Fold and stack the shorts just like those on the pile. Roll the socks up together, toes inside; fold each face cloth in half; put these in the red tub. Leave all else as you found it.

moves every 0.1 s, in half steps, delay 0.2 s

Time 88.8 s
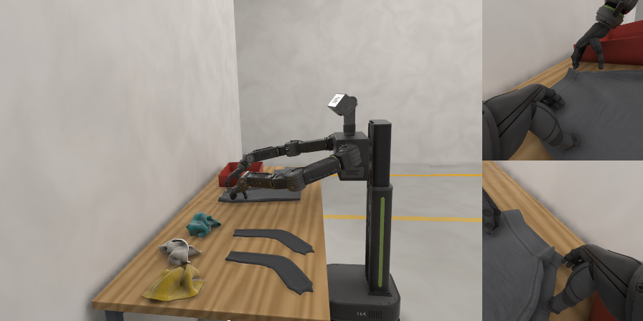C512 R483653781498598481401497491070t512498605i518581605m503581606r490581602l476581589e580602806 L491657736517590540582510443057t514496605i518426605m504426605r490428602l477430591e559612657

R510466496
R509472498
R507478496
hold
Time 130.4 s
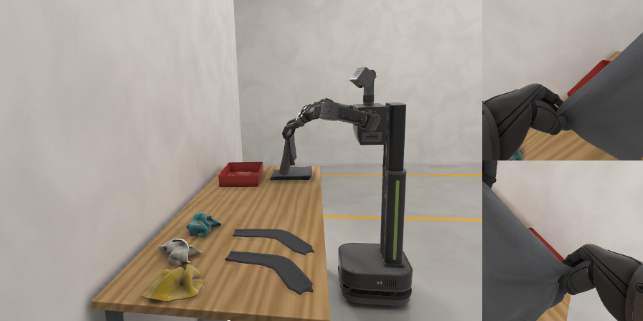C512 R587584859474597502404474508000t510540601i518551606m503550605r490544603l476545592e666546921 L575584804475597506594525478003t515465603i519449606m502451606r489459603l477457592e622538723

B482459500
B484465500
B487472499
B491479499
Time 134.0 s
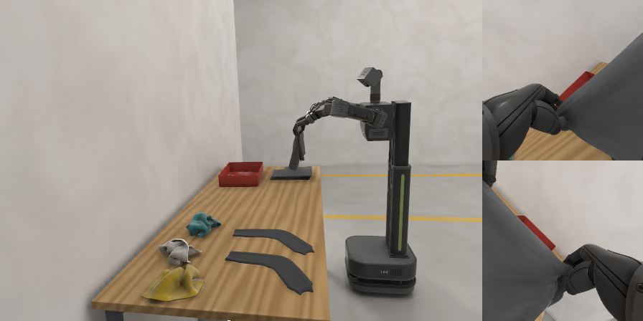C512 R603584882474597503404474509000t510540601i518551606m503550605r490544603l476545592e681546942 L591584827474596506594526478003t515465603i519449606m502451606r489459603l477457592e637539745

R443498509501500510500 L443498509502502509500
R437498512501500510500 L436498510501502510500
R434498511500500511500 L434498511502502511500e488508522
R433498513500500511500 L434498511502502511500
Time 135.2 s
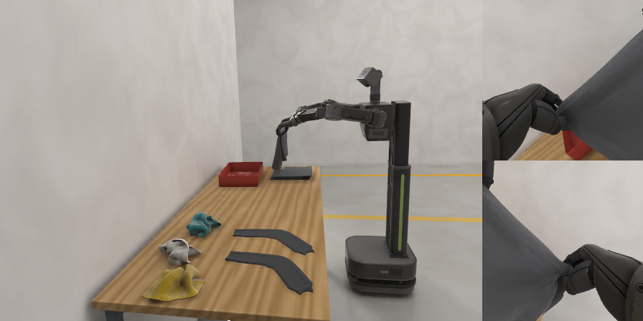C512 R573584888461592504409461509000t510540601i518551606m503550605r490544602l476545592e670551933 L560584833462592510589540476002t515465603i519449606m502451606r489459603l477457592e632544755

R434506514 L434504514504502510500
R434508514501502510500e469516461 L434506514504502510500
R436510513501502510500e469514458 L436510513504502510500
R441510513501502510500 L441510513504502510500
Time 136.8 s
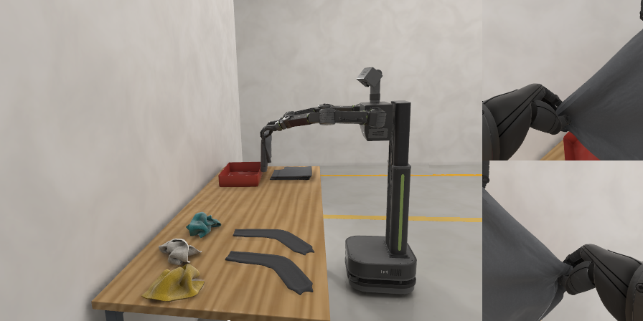C512 R548588893450587506414450510000t510540601i518551606m503550605r490544602l476545592e660556920 L536588838452586514583550476002t515464603i518449606m502451606r489459603l477457592e628551770

R506494500 L506498497
hold
R506496500
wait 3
R504504499 L504504499
R506512500501500501500 L504510499
R508524500501500504500 L507522499501500501500
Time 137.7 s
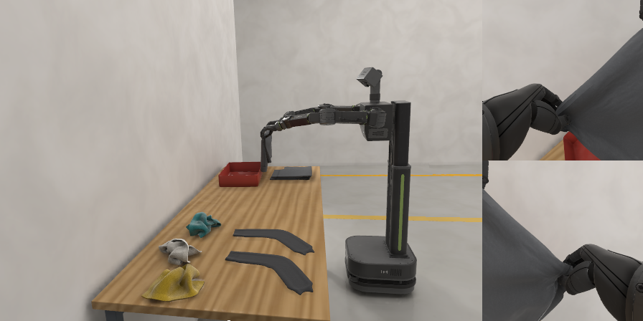C512 R549588893450587506414450510000t510540601i518551606m503550605r490544602l476545592e660556920 L536588838452586514583550476002t515464603i518449606m502451606r489459603l477457592e628552770

R511532500 L511530498
R520542498500500506500 L520540498501500504500e500524492
R528544496501500507500 L528544496501500507500
R539546492501500510500e515534522 L539546492502500509500
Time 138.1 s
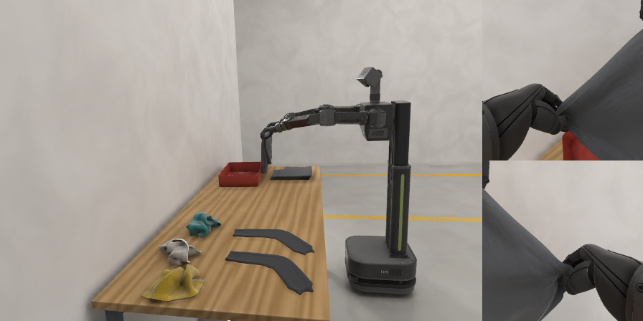C512 R549592893449586506415449510000t510540601i518551606m503550605r490544602l476545592e661559921 L537592838451586514583551476002t515464603i518449606m502451606r489459603l477457592e627554769

R544542489501500510500 L544542489502500509500
R550542489501500510500 L549542488502500509500
R550540489500500508500 L550540489502500509500
R551540488501500507500 L551540488504500507500
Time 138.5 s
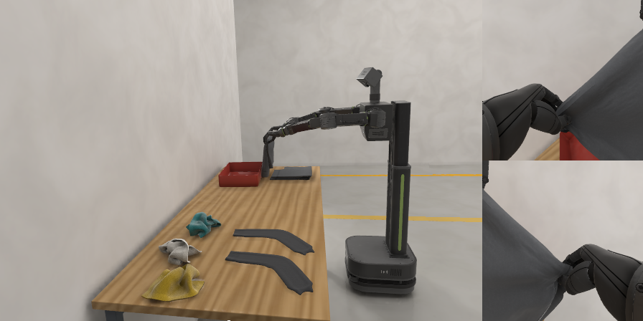C512 R554599892445583507417445509000t510540601i518551606m503550605r490544602l476545592e664565926 L542599837448584515580554476002t515464603i518449606m502451606r489459603l477457592e628559764

R550540489501500507500 L551540488504500507500
R551540488501500507500 L551538488504500507500
R553540489500500508500 L551538488502500509500e510530475
R551540488500500508500 L553538489502500509500
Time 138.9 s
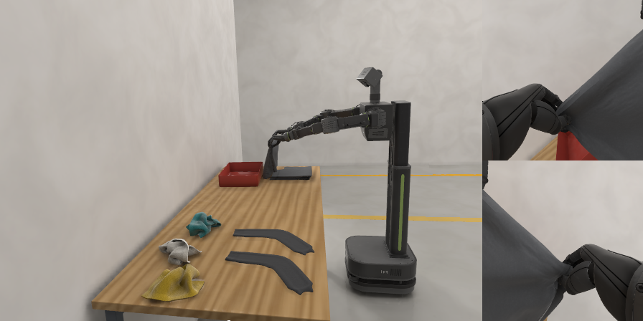C512 R562605891442581507420441509000t510540601i518551606m503550605r490544602l476545592e668571930 L550605836444581516578558477002t515464603i518449606m502451606r489459603l477457592e630565758

R551538491500500508500 L551538488502500509500
R551538488501500510500 L553540489502500509500
R551540488502500509500e522530512 L551540488502500509500
R551540488502500509500e519528509 L551540488502500509500
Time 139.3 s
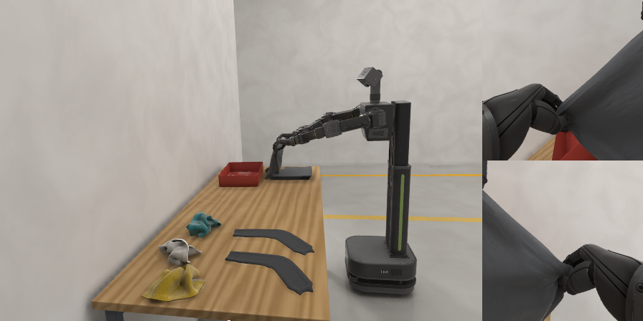C512 R570612889438578507422438509000t510540601i518551606m503550605r490544602l476545592e672577933 L557611834441579517575562478002t515464603i518449607m502451606r489459603l477457592e631570754

R551540488501500510500 L551540488502500509500
R550540489501500510500 L551540488504500510500
R550542489501500510500 L550538489504500510500e512528486
R550540489501500510500 L550540489504500510500
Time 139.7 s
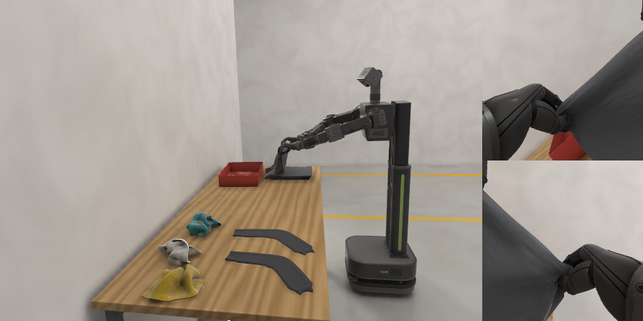C512 R577618887434575508426434509000t510540601i518551606m503550606r490544602l476545592e676581935 L565618832437576518572566479001t515464603i518448607m502451606r489459603l477457592e634575751

R550540489501498510500 L550540489502500509500
R551540491500500508500 L551540488502500509500
R551540488500500508500 L551540488502500509500
R551540488501500510500e518530499 L551540488502500509500
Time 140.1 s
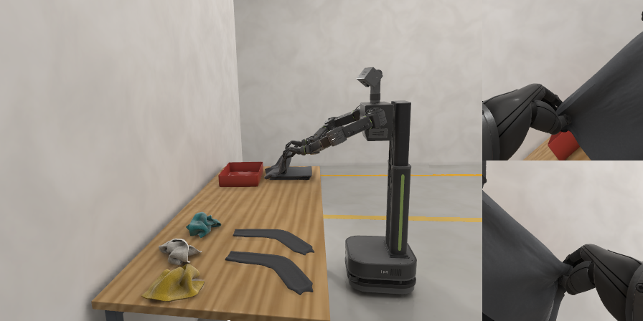C512 R584624886430571508429430508000t510540601i518551606m503550606r490544602l476545592e680587935 L573624831433572520569570480001t515464603i518448607m502451606r489459603l477457592e636580749

R551540488 L551538488502500509500
R551540488502500509500 L551538488502500509500
R553540489502500509500 L551538488502500509500
R553538489501500510500 L551538488502500509500e526546490
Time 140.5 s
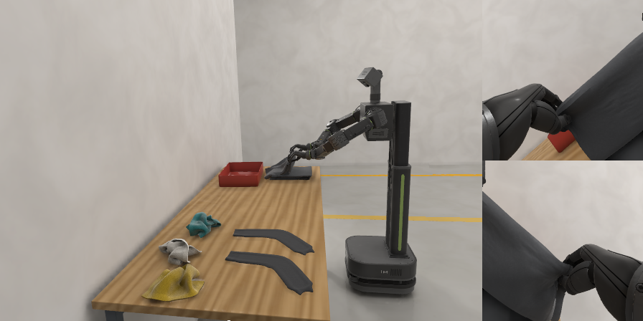C512 R592631884427568508432427508000t510540601i518551606m503550606r490544602l476545592e683592936 L580630829430569521566573481001t515464603i518448607m502451606r489459603l477457592e638586747

R551538488501500510500 L551540488502500509500e533554489
R551538488500500508500 L551540488502500509500e539558486
R551538488500500508500e533542491 L551538488502500509500e542558486
R547534489501500507500e541548492 L547534489502500509500e543554488
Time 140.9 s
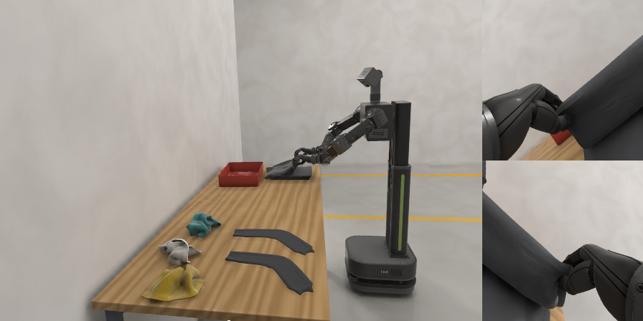C512 R600637882424564509436423507000t510540601i518551606m503550606r490544602l476545592e686597935 L588637827427565521562576482001t515464603i518448607m502451606r489459603l477457592e643593746

R541530492501500507500e544548492 L543530490502500509500e541550489
R534524493e539540492 L536524492e536540492
R527518494500500506500e529530493 L527518494501500504500e529530493
R519512497e517518495 L519510497
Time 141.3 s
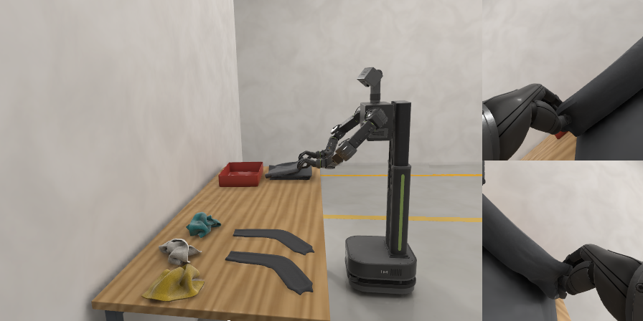C512 R607642881422561509439421507000t510540601i518551606m503550606r490544603l476545592e693604934 L595642826425562522559579482001t515464603i518448607m502451606r489459603l477457592e649601744

Re509510498 L510504499501500501500
hold
hold
hold
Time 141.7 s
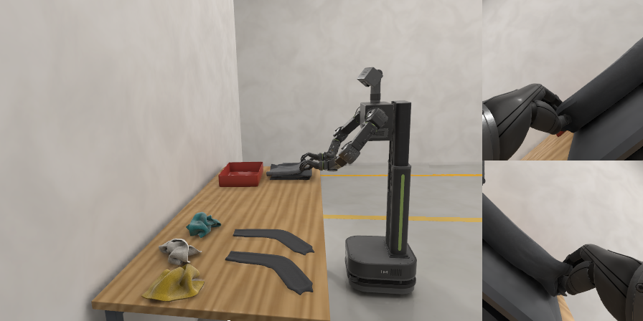C512 R609645880421560509440420507000t510540601i518551606m503550606r490544603l476545592e695606933 L597644825424561522558580483001t515464603i518448607m502451606r489459603l477457592e651603743

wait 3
L503500497
R504498499 L506500497
R507500499501500501500e510508496 L507502496500500503500e511510498
R511504498e517514495 L510504496e516514496
R514506495e521518494 L514508495501500504500e520518495
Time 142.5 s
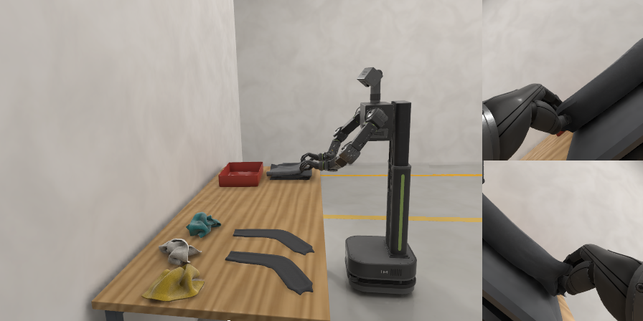C512 R609645880420560509441420507000t510540601i518551606m503550606r490544603l476545592e695606933 L598644825424561523558580483001t515464603i518448607m502451606r489459603l477457592e652604743

R519508494500498503500e521520494 L519510494501500504500e521520494
R523510492500498506500e521520494 L520512492e524520494
R523512492e523520492 L522514491501500504500e524520494
R523512492501500504500e522520491 L522514491503500506500e524520494
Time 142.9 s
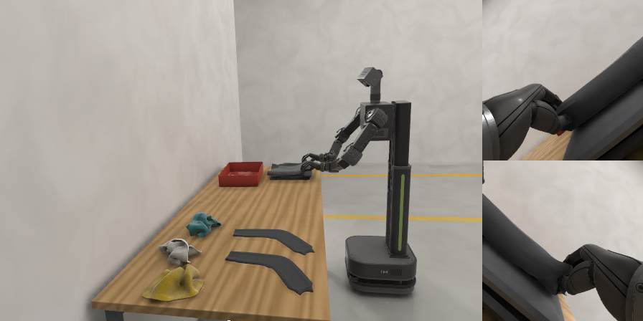C512 R612646879420559509441419507000t510540601i518551606m503550606r490544603l476545592e699609932 L600646824423559523557581483001t515464603i518448607m502451606r489459603l477457592e655607742

R523512492501500504500e523520490 L522512491e523518495
R520510492e522518491 L520512492501500504500e523518495
R517506495e520516492 L516510494e521516497
R513506496500500503500e517514492 L512506495500500503500e519514497
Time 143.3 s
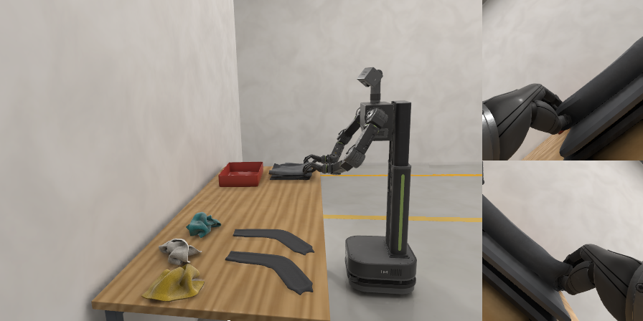C512 R615648878418557509443418506000t510540601i518551606m503550606r490544603l476545592e702612931 L603648823421557523555582484001t515463603i518448607m502451606r489458603l477457592e659610741

R509502498e513510493 Le514510498
hold
Ri498476489
hold
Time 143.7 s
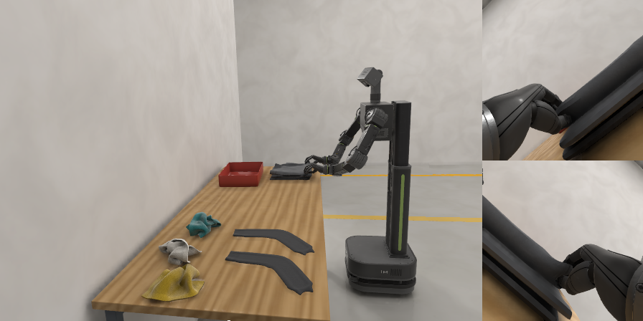C512 R616649878418556509444417506000t510540601i518551606m503550606r490544603l476545592e705614930 L604649823421556524554583484001t515463603i518448607m502451606r489458603l477457592e662611741

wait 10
R503500500t507524486i498479491m501489495 L503500500t503472483i498524489m502511494r500500499
R504502499t505510495i498487495m501493497r500502500l500504500 L503500500501500501500t500486493i499515494m501506497r500497500l500496500e508506500
Rt503492502i499498498m500500499r500507500l500506500 L503498500t498504501i499503498m501499499r501494499l499491500e513510499
Rt503487503i501500499m501502500r500507499l500508500 Lt497510502i498499499m500497500r501493500l500492500e514510498
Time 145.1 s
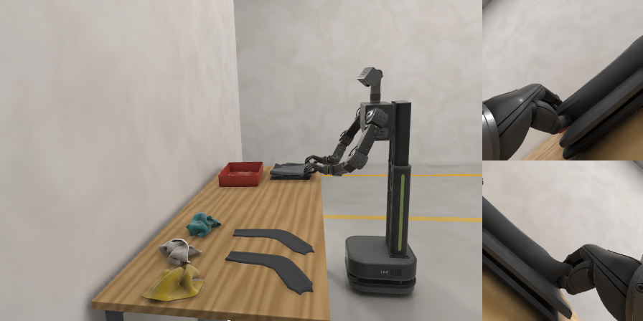C512 R616649878418556509444417506000t509540601i517552606m503550606r490545603l476545592e705614930 L604649823421556523554583484002t516464603i519448607m503451606r489457602l477456592e662612741

R501498499t503486503m501503500r500507500 Lt497510502r500492499
Rt503489502r500503500l500504500 Lt497508501i500500499m500497500r500494500l501496500
Rt503491501m500502500 Lt498507500m500499499
Rt502490501i500501499m500504500r500503500l501504500 Lt498508500i500500499m500499499r500498500l500497500
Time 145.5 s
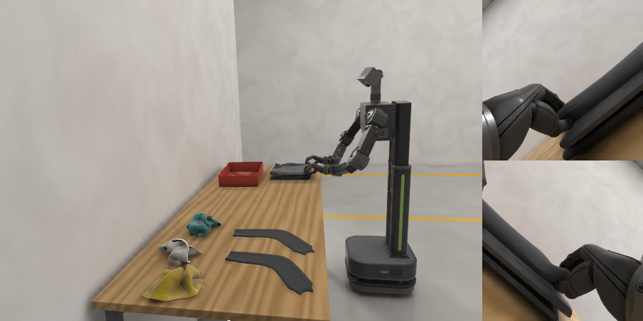C512 R616649878418556509444417506012t512528604i518553605m504552605r490552602l476553592e705614930 L604649823420555524553583484011t513471604i517447606m503448606r490449602l477448592e664613740

Rt502490501m500505500 L501500499t498509500i500497500m500498500r500497500l500496500
R503498500t502489501i500503499m500506500r500504500l500504500 L501498499t499510500m500497500r500496500l500496500
Rt502488501i500504500m500505500r500503500l500503500 L503498497t499512501i500496501m500496501r500496500l500496500
R504496499t501486501i500505501r500504500l500504500 L504496499t499513501i500497500m500496500r500496500l500496500
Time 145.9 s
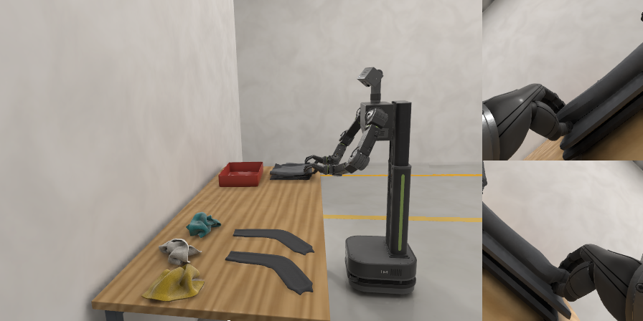C512 R616648878418556509445417506019t513525604i518555605m504557605r490555602l477557592e705614930 L604648823420555524553583484016t512475603i518445605m503446605r490445602l477443592e664613740

Rt501486501r500504500l500504500 Lt500514501i500496500m500496500r500496500l500496500
R504498499t500484501i500504500m500503500r500505500l500505500 L506496497t500514501
R507498499t500483501i500503500m500503500r500504500l500504500 L509496498t500517501i500495500m500495500r500496500l500495500
R510496496i500503500r500503500l500503500 L511496498m500497500l499497500e513506493
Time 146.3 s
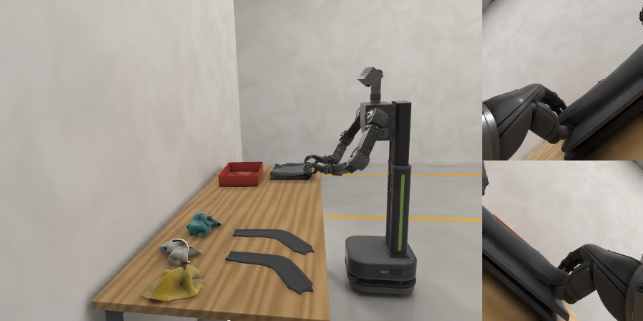C512 R617648878418556509445417506028t514520604i518560605m504560605r490560602l477562592e705614930 L604648823420555524553583484025t512479603i518441605m503441605r490440602l477439592e664613740

R513496496t499481500i500504500m500504500r500504500l500504500 L513496496t500520500i500494500m500494500r500495500l499494500
R516496496m500503500r500503500l500503500 L514498495t500518500i500497500m500497500r500497500l500497500
R519498497t499481499i500503500m500503500r500504500l500504500 L520498495t500519499i500496500m500496500r500496500l500496500
R523500495t499482499i500503500m500503500e518506499 L524500494t500519499r500497500e520506492
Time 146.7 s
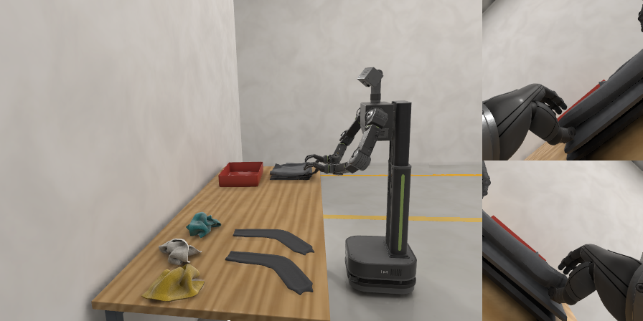C512 R618647877418556509445417506038t514514604i518564605m504564605r490565602l477566592e706614931 L606646822420555524553583485037t513485604i518436605m503436605r490436602l477433592e665613739

R527500494m500502500e526510498 L527502494t500519499m500498500e526510490
R530502494t499490500i500501500r500502500l500502500e530512497 L529502493t500516500i500498500m500498500r500498500l500498500e529510490
R529502493t500505500i500496500m500498500e530512497 L530504494e529510490
R529500493t501520497i499489499m500495499l500501500e530510497 L529502493t500515499e529510490
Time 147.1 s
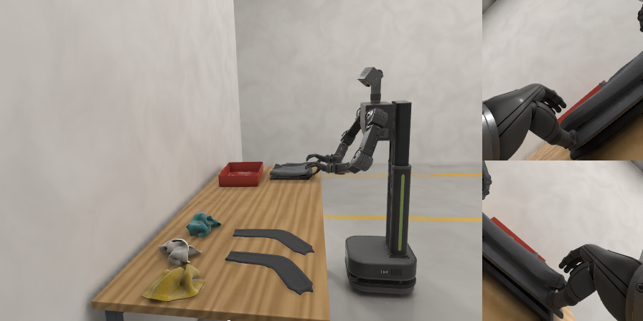C512 R622646876418556509444417506046t513509604i518567605m503567605r490567602l477569592e709615931 L609646821420555524553583485043t513489604i518433605m503433605r490433602l477431592e669614737

R527496494t502537491i499483497m500491498e527510497 L527498494t499505500e527508491
R527494494t499498500i500505500m500503500e528508498 L527494494t500491501e526506490
R530494494 L530494494t500487501e522504491
R527494494 L527494494e519502491
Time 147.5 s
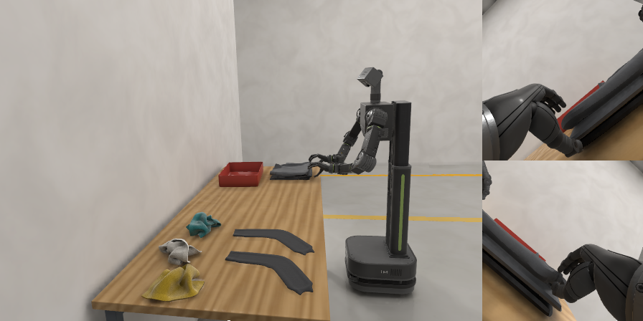C512 R626646875418556509444417506013t514532601i517555604m503561604r490568602l477570592e714617931 L613646820420556524554583484055t512500604i518432605m503432605r490432602l477430592e673616736

R527494494 L527494494e519502491
R526494495e521504499 L526494495e522504491
R520496495 L520496495
hold
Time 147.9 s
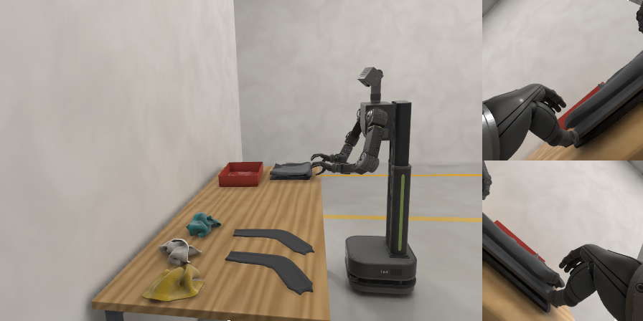C512 R630645875418556509444417506044t512511604i518567605m503568605r490568602l477570592e717617931 L617645819420556524553583484045t513490604i518432605m503432605r490432602l477430592e676616734

hold
hold
hold
hold
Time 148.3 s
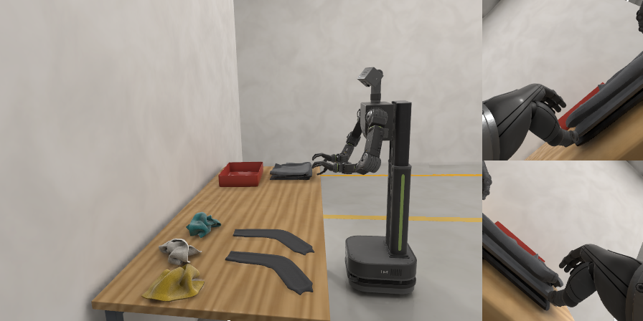C512 R631645874418556509444417506044t512511604i518568605m503568605r490568602l477570592e718617931 L619645819420556524553583484045t513490604i518432605m503432605r490432602l477430592e677616734

hold
R501500501 L501500501
hold
hold
R500500500
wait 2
R500490500499500496500t500499500i500501500 L499490499499502496500i500499500r500499500
R500478503498500491500t500498500i500502500m500502500r500502500l500502500 L496478496498502491500t500501500i500498500m500498500r500498500l500498500
R495460507498498486500 L490460493494502484500
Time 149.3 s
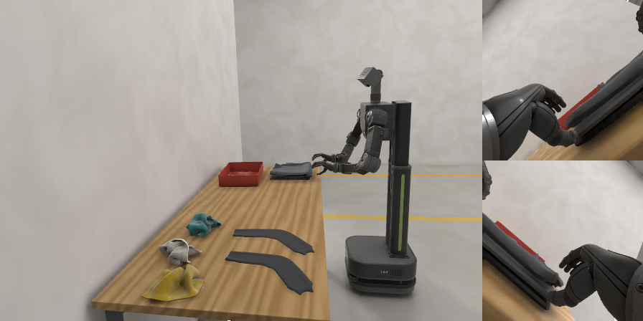C512 R631645874418556509444417506044t512511604i518568605m503568605r490568602l477570592e718617931 L619645819420556524553583484045t513490604i518432605m503432605r490432602l477430592e677616734

R493446510497498479500t500498500i500502500r500502500 L488446490492504480500t500503500i500497500m500497500r500497500l500497500
R488434514498496472500t501498500i500502500m500502500r500502500l500502500 L482434487491506473500
R484426518497496467500 L478426485489508467500
R479422519497494465500 L471422483487508466500l500499499
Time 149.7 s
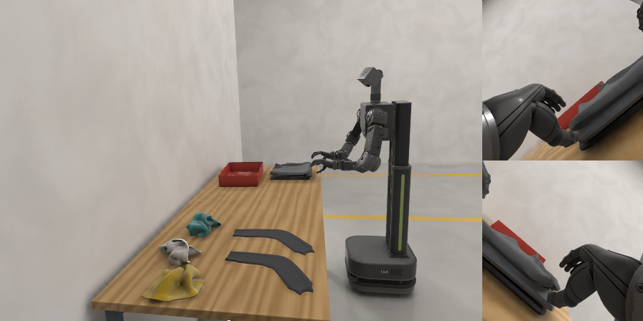C512 R630640876423563508437422507048t512509604i518570605m503570605r490570602l477572592e717614934 L617640818426563523560578481049t513491604i518430605m503430605r490430602l477427592e675612730

R476422522497492462500t500499500 L468422483486510464500
R474424522499490460500e452436542 L465426483486512464500e446422474
R471428524499490460500e446430539 L461428484485512463500l500501500
R466430526499490460500 L457430483485512463500
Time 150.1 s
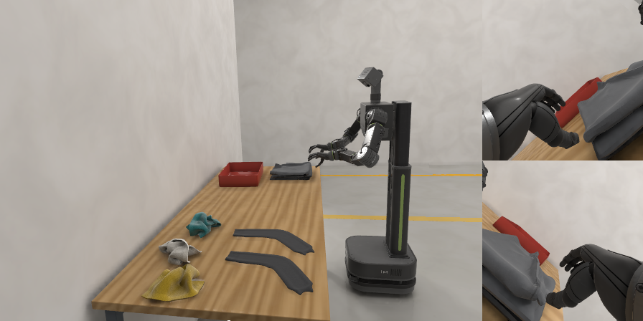C512 R627629879436577505423436506051t513508604i518571605m503571605r490571602l476574592e712606941 L612629815440577521572564473051t513493604i518429605m503429605r490429602l477426591e668601725

R463434528499490460500 L451432482485510463500
R458436531499490460500 L448436482485510463500
R456438532499490460500 L446438482485510463500
R458446531499490463500 L447444484486510467500
